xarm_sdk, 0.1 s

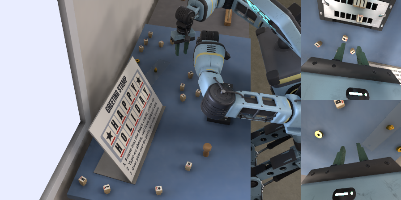R 526 -266 82, 0 1 -100, 89 45 0, 35. L 429 -8 125, 0 0 -100, 17 98 0, 35. Base. Camera 563 1089 1033, 6 -72 -69, -99 -10 2
right.set_servo_cartesian([525.6, -265.7, 81.8, 180.0, -0.5, 116.9])
right.set_gripper_position(270)
left.set_servo_cartesian([428.7, -8.3, 125.3, 179.9, -0.2, 169.9])
left.set_gripper_position(270)
base.move(0.0, 0.0, 0.0)

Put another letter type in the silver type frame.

right.set_servo_cartesian([566.0, -316.7, 81.5, 179.9, 0.0, 122.8])
left.set_servo_cartesian([432.3, -31.5, 91.5, 180.2, 0.3, 160.6])
left.set_gripper_position(274)
base.move(0.0, 0.1, 0.0)
